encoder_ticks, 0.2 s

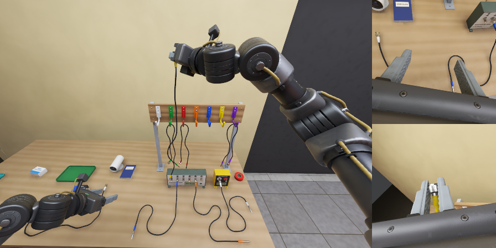R joints 96 15 -54 96 -47 -44 -54, 666 39 738, 82 57 0, 53 -76 -39, 14. L joints 7 56 -11 126 -57 -38 -93, 492 348 209, 67 -23 -71, -33 -95 0, 75. Torso joints 868. Base. Head 0 31. Camera 140 1 787, 85 0 -52, 0 -100 0
3136,2222,1438,3144,1518,1548,1433,14,2131,2681,1925,3478,1401,1614,985,75,868,0,0,2048,2048,2406

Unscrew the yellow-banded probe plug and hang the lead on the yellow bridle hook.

3153,2255,1461,3148,1508,1542,1448,0,2131,2681,1926,3478,1401,1614,985,75,868,0,0,2048,2046,2407
